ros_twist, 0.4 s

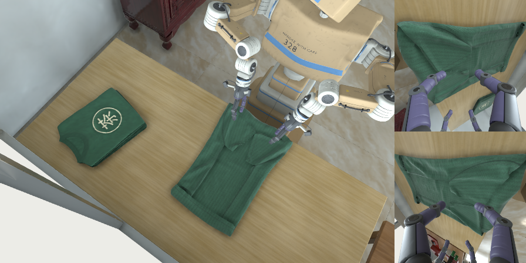R 502 -94 922, 43 24 -87, -90 1 -44, 57, tips 0 -37 146, 0 37 146. L 507 96 922, 43 -24 -87, 90 1 44, 57, tips 0 37 146, 0 -36 147. Base. Camera 1104 90 2117, -33 -22 -92, -57 82 1

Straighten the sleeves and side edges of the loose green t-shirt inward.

right_twist: {linear: {x: -0.040, y: 0.043, z: -0.061}, angular: {x: 0.11, y: 0.32, z: 0.03}}
right_gripper: {position: 0.050}
right_thumb: {thumb_x: 0.000, thumb_y: 0.003, thumb_z: 0.000}
right_index: {index_x: 0.000, index_y: -0.006, index_z: 0.000}
left_twist: {linear: {x: -0.028, y: -0.038, z: -0.060}, angular: {x: -0.12, y: 0.30, z: -0.04}}
left_gripper: {position: 0.050}
left_thumb: {thumb_x: 0.000, thumb_y: -0.003, thumb_z: 0.000}
left_index: {index_x: 0.000, index_y: 0.001, index_z: 0.001}
cmd_vel: {linear: {x: 0.000, y: 0.000}, angular: {z: 0.000}}
